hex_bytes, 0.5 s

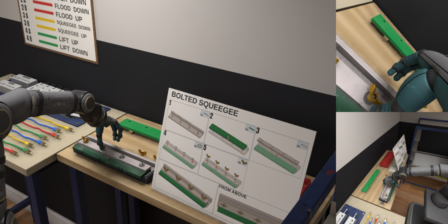R -202 722 1219, 0 100 0, 60 0 80, 53, tips 12 6 104, 18 72 106, 4 73 105. Base. Camera 784, -1 45 89, 100 2 0

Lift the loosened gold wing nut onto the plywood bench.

88D7CE80580080080055D800800800800800800800800800800800800
